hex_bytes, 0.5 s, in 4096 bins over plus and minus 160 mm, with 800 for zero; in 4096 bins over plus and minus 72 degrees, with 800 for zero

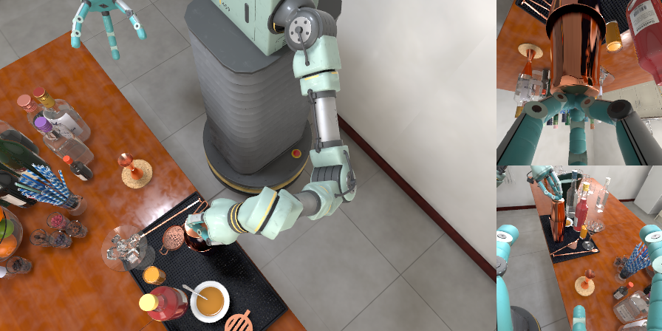R -320 684 577, 21 40 -89, -94 33 -7, 142, tips 0 -82 147, 71 41 147, -71 41 147. L -117 818 175, -66 75 6, 28 32 -90, 0, tips 0 1 144, 4 -8 146, -6 -6 148. Camera 1110, 0 93 37, 100 0 0

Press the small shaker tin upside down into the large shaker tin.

8008048018008008000008008008008008008008008008007D17EE7C1800800800BB5800800800800800800800800800
